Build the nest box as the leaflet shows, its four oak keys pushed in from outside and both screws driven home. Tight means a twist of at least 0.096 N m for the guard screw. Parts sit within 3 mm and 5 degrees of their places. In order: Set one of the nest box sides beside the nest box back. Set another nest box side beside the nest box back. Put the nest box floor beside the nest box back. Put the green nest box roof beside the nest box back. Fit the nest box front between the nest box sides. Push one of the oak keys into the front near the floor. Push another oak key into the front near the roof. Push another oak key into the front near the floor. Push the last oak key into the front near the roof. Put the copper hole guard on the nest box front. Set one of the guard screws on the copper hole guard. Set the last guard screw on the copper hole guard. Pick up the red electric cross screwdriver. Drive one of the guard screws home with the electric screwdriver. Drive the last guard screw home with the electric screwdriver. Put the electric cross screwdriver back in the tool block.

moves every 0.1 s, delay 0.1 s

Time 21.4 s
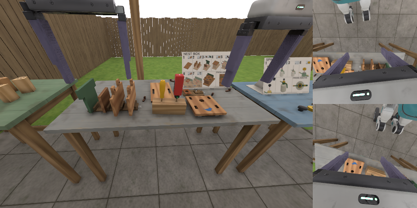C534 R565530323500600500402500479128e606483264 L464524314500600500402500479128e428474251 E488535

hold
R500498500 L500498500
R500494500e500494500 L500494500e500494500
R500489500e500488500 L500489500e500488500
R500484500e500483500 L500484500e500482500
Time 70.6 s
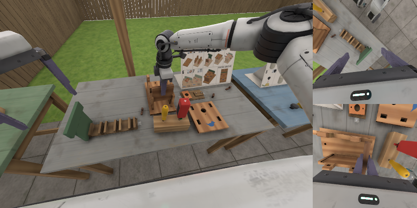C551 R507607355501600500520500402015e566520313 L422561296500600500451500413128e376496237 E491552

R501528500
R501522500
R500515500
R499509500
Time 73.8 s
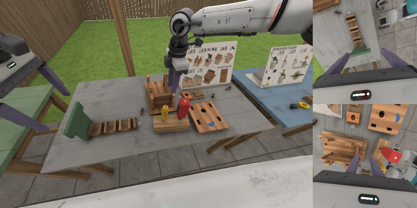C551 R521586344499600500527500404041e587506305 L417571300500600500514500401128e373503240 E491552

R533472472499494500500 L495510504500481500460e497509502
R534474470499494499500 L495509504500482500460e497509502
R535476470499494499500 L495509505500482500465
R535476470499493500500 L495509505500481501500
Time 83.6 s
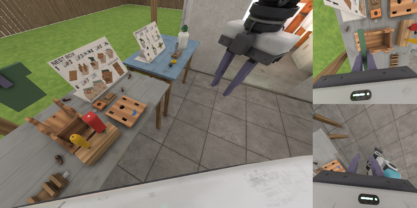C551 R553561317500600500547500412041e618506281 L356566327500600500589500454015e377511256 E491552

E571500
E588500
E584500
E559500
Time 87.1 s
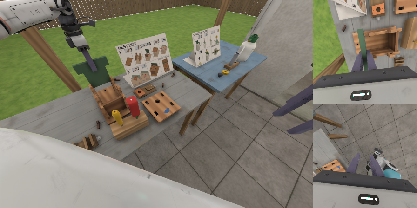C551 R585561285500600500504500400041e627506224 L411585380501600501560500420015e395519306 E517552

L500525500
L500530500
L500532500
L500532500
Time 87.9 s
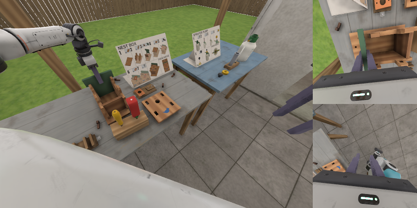C551 R585561285500600500504500400041e627506224 L411607380501600501560500420015e395527307 E517552

hold
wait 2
L500500500500500500525
hold
hold
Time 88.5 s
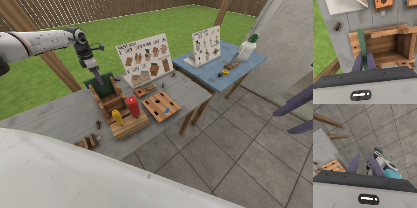C551 R585561285500600500504500400041e627506224 L411610380501600501560500420015e395528307 E517552

hold
hold
hold
hold
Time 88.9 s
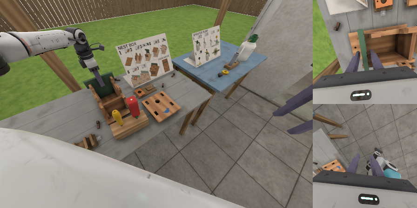C551 R585561285500600500504500400041e627506224 L411610380501600501560500420040e395528307 E517552

hold
L500491500
L500481500e500489499
L500472500
L501468499500500500540
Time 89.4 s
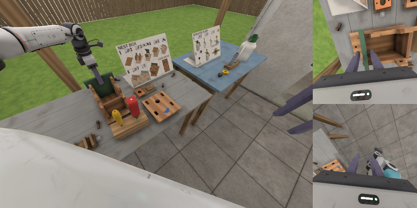C551 R585561285500600500504500400041e627505224 L411604380500600501560500420040e395526307 E517552

L506469498500500500540
L514472496499500500540
L530483490499500500540
L544495485500500500540
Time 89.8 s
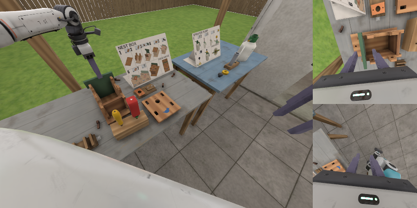C551 R585561285500600500504500400041e627505224 L418591378501600501560500420079e395520306 E517552

L550501483500500500540
L551502483500500500540
L551506483499500500540e514493508
L550510483499500500540
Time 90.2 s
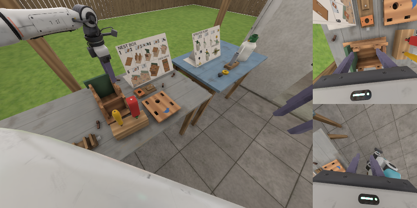C551 R585561285500600500504500400041e627505224 L440592370500600501560501420110e398518308 E517552

L549514484
L548518484
L547520484
L546522484
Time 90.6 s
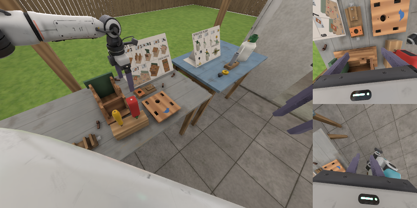C551 R585561285500600500504500400041e627506224 L461600364499600500560501420128e407519313 E517552

L546523484
L547523485
L547522485e532506511
L546522485e535506510
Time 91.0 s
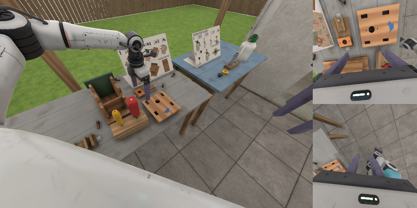C551 R585561285500600500504500400041e627506224 L482610357500600500560500420128e420522319 E517552

L546522485e535509508
L546523485e539512507
L546522485
L543522485
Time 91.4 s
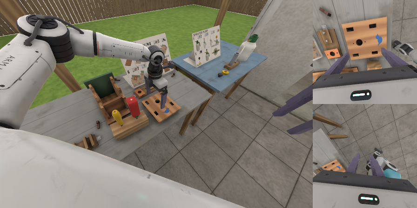C551 R585561285500600500504500400041e627506224 L502620350500600500560500420128e438527322 E517552

L531521489
L517518494
L506510498
L501503500
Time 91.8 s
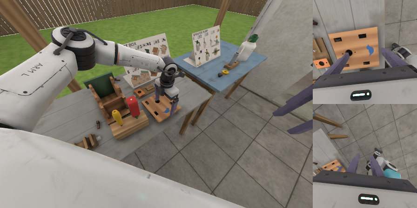C551 R585561285500600500504500400041e627506224 L511627347500600500560500420128e446531322 E517552

L500500501
hold
L500501500
L500508500
L499515500500501500500
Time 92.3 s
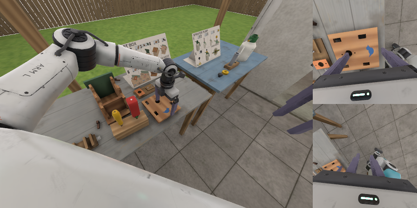C551 R585561285500600500504500400041e627506224 L511628347500600500560500420128e446532322 E517552

L499517500
L500515500
L501509500
hold
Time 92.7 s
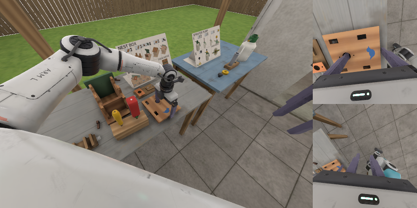C551 R585561285500600500504500400041e627506224 L511635347500600500560500420128e448536322 E517552

hold
L500500500500500500460
L500500500500500500460
L500500500500500500460
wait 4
L500500500500500500460
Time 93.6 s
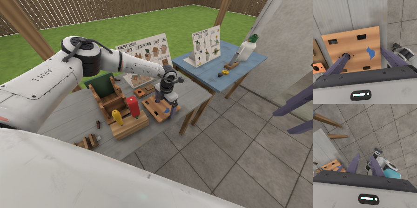C551 R585561285500600500504500400041e627506224 L511635347500600500560500420120e448536322 E517552

L500500500500500500490
L500500500500500500490
L500500500500500500490
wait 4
L500491500
L499481500
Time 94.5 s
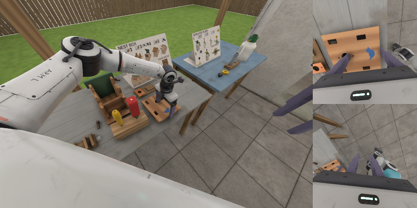C551 R585561285500600500504500400041e627506224 L511633347500600500560500420113e447535322 E517552

L495468501
L490458500
L487452501
L485450501
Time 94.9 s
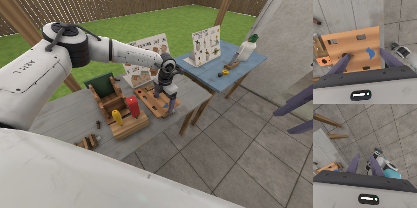C551 R585561285500600500504500400041e627506224 L509619347501600500560500420113e443529322 E517552

L484449501e481470495
L484449501
L483450501
L482451501
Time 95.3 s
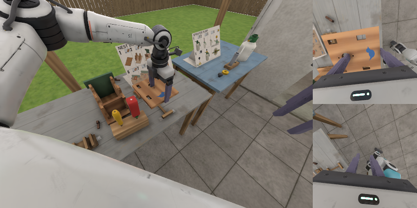C551 R585561285500600500504500400041e627506224 L500594348500600500560500420113e432514320 E517552

L478454501
L470461502
L460474503
L452488503
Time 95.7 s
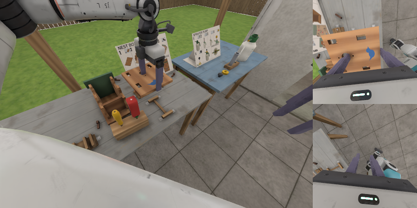C551 R585561285500600500504500400041e627506224 L490579348501600500559500420113e424508316 E517552

L449500503e460502486
L449508504e462505485
L450513504
L450516503500499501500
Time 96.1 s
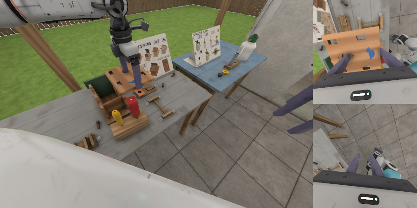C551 R585561285500600500504500400041e627506224 L465581350501600500559499420113e402511308 E517552

L450517503
L450516503
L451516503
L454516503
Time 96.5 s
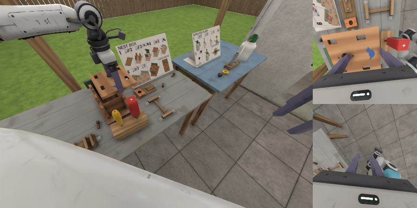C551 R585561285500600500504500400041e627506224 L443588351501600500560500420113e388518300 E517552

L465514502
L478511502
L491506501
hold
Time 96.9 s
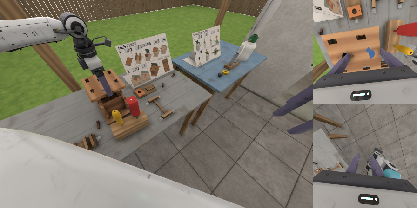C551 R585561285500600500504500400041e627506224 L433593352500600500560500420113e383522295 E517552

L500499500
hold
hold
L500501500
L501504500e500496499
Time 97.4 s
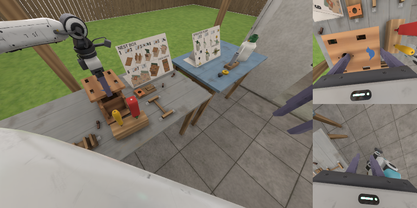C551 R585561285500600500504500400041e627506224 L432594352500600500560500420113e383522295 E517552

L501505500e500499500
L501504500e500500500
L499505499
L500505500
